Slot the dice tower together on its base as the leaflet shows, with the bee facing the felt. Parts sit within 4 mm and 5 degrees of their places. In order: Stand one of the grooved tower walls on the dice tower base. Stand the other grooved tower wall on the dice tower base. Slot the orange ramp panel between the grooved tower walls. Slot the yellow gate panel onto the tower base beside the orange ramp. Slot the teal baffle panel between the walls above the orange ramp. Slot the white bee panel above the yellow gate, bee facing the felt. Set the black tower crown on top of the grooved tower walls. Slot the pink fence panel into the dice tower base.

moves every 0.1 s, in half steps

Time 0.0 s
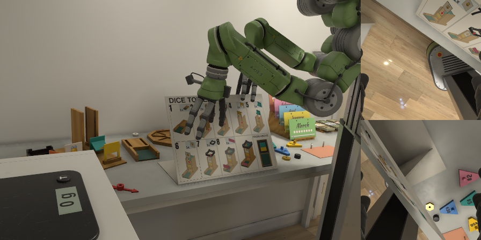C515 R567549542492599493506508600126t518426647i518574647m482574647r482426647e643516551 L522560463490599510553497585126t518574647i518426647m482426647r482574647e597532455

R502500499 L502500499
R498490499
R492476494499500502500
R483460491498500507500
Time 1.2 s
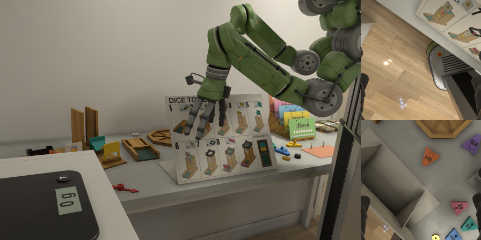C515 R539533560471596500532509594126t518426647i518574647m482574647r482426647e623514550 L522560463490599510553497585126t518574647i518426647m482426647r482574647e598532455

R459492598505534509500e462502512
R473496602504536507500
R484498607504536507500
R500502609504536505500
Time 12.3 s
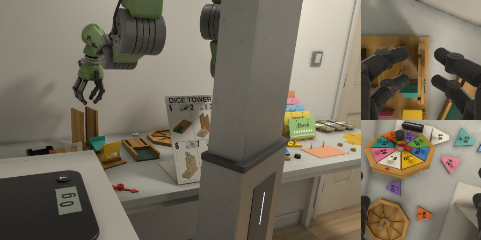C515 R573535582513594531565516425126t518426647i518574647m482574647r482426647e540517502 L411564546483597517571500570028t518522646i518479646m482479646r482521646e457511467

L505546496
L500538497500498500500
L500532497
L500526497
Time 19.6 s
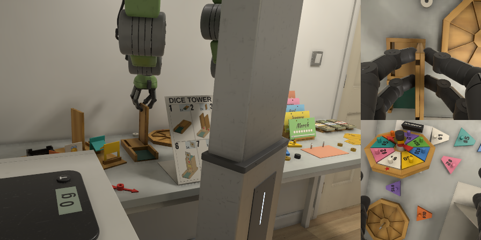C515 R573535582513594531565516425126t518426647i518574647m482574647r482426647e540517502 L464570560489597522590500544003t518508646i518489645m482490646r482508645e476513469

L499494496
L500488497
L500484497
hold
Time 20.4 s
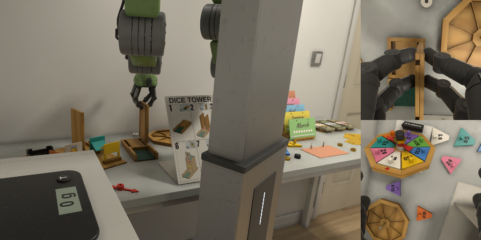C515 R573535582513594531565516425126t518426647i518574647m482574647r482426647e540517502 L464568560489597522590500544003t518508646i518489645m482490646r482509645e476513469

L501498492
L501498492498504501500
hold
L500498497
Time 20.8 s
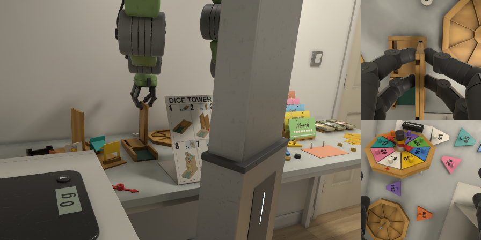C515 R573535582513594531565516425126t518426647i518574647m482574647r482426647e540517502 L464568559489597521591501542003t518508646i518489645m482490646r482509645e476513468

hold
L499500498
L498502501
L497504503
L498506501
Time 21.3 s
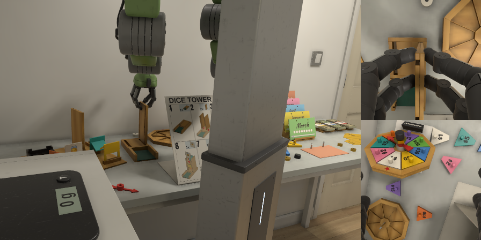C515 R573535582513594531565516425126t518426647i518574647m482574647r482426647e540517502 L464569560489597521591501542003t518508646i518489645m482490646r482509645e475513469

L499508498
L500508497
L499508496
L500506497
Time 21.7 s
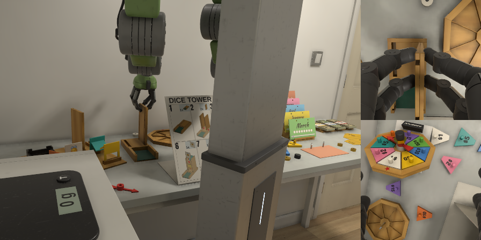C515 R573535582513594531565516425126t518426647i518574647m482574647r482426647e540517502 L464571560489597521591501542003t518508646i518489645m482490646r482509645e475513469

hold
hold
hold
L500504497
L500508497
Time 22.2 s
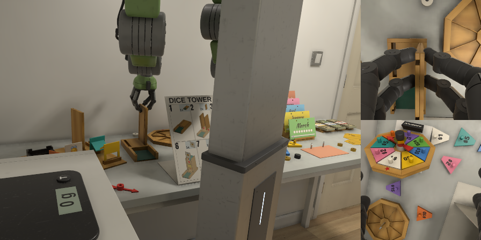C515 R573535582513594531565516425126t518426647i518574647m482574647r482426647e540517502 L464572560489597521591501542003t518508646i518489645m482490646r482509645e475513469

L500512497
L499514496
L499516496
L500514497
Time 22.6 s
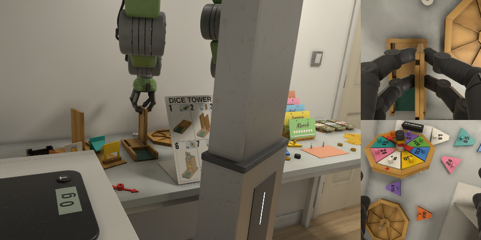C515 R573535582513594531565516425126t518426647i518574647m482574647r482426647e540517502 L463574560489597521591501542003t518508646i518489645m482490646r482509645e475514469

L502510496
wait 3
Lt500482491i500526486m500526486r500476487
L499502496t500499500i500501500m500501500r500499500
L499500496t500501500i500499500m500499500r500501500
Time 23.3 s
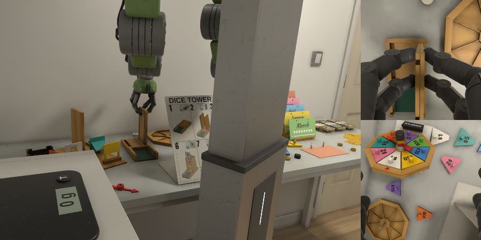C515 R573535582513594531565516425126t518426647i518574647m482574647r482426647e540517502 L464575560489597521591501542005t519509646i518488646m482489646r482509646e475514469

L500500497t500501500i500499500m500499500r500501500
Lt500501499i500499499m500499499r500501499
L500500497t500502499i500498499m500498499r500502499
Lt500508500i500494500m500494500r500507500
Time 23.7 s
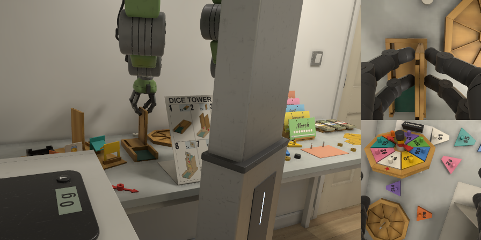C515 R573535582513594531565516425126t518426647i518574647m482574647r482426647e540517502 L464575560489597521591501542009t519511646i518486646m482486646r482512645e475514469

Lt500509501i500493501m500493501r500508501
Lt500506501i500496501m500496501r500506501
L500494497t500503501i500498501m500497501r500504501
L500482497t500503500i500498500m500497500r500504500
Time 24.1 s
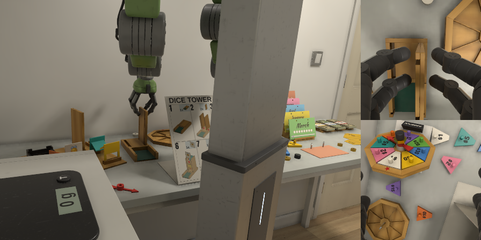C515 R573535582513594531565516425126t518426647i518574647m482574647r482426647e540517502 L464575560489597521591501542023t519519647i518480646m482481647r482519646e475514469

L499468498i500498500r500503500
L493448495504498499500
L483434488510496497500
L454438476516490494500
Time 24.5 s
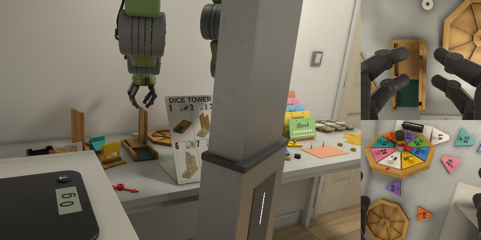C515 R573535582513594531565516425126t518426647i518574647m482574647r482426647e540517502 L462565559490596525590499543027t519522647i518479647m482478646r482522646e475513467

L427450465519488495500
L409466459519486497500
L403478458513486500500
L402486457507486502500
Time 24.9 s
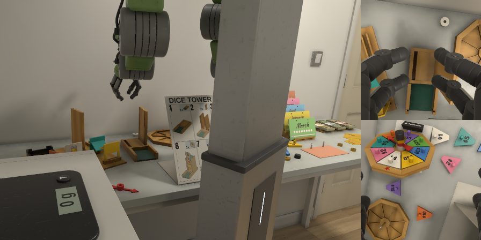C515 R573535582513594531565516425126t518426647i518574647m482574647r482426647e540517502 L444557552489593536586490551028t519522647i518478647m482478646r482522646e470516457

L402492460503486503500
L402496460500486503500
L403500461495484504500
L403506458491484505500
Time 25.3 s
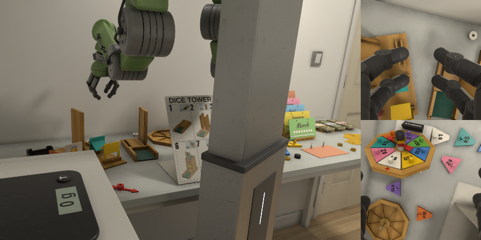C515 R573535582513594531565516425126t518426647i518574647m482574647r482426647e540517503 L423556544484593535580491559028t519522647i518478647m482478646r482522646e465516454

L404510460488484502500
L413514463486484499500
L426520470482486497500
L449522480485490497500
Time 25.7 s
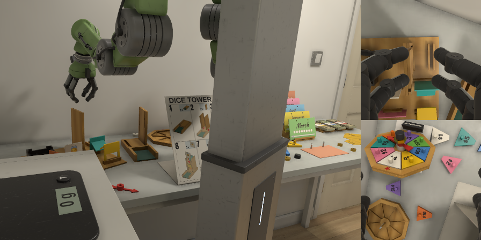C515 R573535582513594531565516425126t518426647i518574647m482574647r482426647e540517502 L404560536482596523573497568028t519522647i518478647m482478646r482522646e457513458

L471518487490492498500
L491512492494494499500
L499504496497498500500
hold
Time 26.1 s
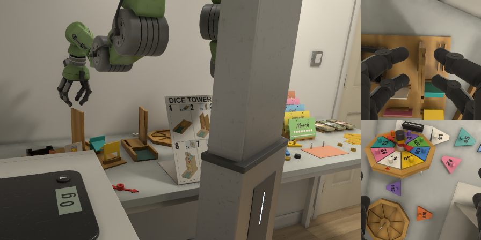C515 R573535582513594531565516425126t518426647i518574647m482574647r482426647e540517502 L401563535483597517570500571028t519522647i518478647m482478646r482522646e454512460

hold
L502508499
L503520500
L504528499
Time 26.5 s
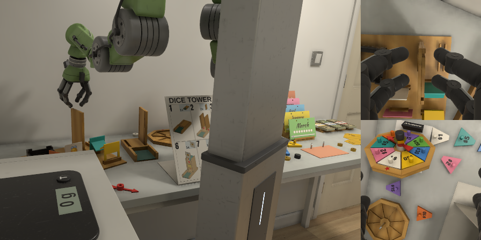C515 R573535582513594531565516425126t518426647i518574647m482574647r482426647e540517502 L401565535483597517570500571028t519522647i518478647m482478646r482522646e454512461

L503528497
L502528499
L500528497
L500526497
